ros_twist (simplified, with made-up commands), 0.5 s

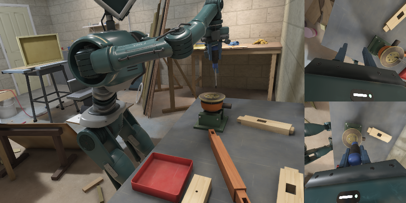R 464 99 1080, 4 3 -100, 98 17 4, 28. L 470 288 979, 18 -1 -98, 7 -100 2, 46. Base. Camera 464 -837 1227, -30 89 -34, 95 28 -10

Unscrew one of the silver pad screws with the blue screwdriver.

right_twist: {linear: {x: 0.001, y: -0.001, z: -0.025}, angular: {x: -0.03, y: 0.05, z: -0.02}}
right_gripper: {position: 0.000}
left_twist: {linear: {x: -0.024, y: 0.020, z: -0.037}, angular: {x: 0.05, y: -0.23, z: -0.17}}
left_gripper: {position: 0.046}
cmd_vel: {linear: {x: 0.000, y: 0.000}, angular: {z: 0.000}}
